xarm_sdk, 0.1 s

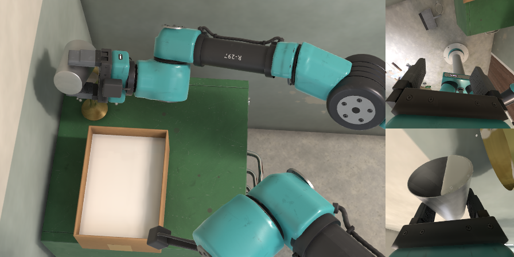R 997 5 252, 86 46 21, -3 46 -89, 63. L 563 244 396, 0 0 -100, 0 -100 0, 94. Camera 539 415 1285, 18 -36 -92, -89 -45 1
right.set_servo_cartesian([996.8, 5.2, 251.7, -76.8, 24.5, -56.4])
right.set_gripper_position(569)
left.set_servo_cartesian([563.2, 244.3, 396.2, 179.9, 0.0, 0.0])
left.set_gripper_position(850)

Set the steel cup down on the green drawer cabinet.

right.set_servo_cartesian([993.2, 10.5, 247.0, -79.4, 17.3, -55.6])
right.set_gripper_position(482)
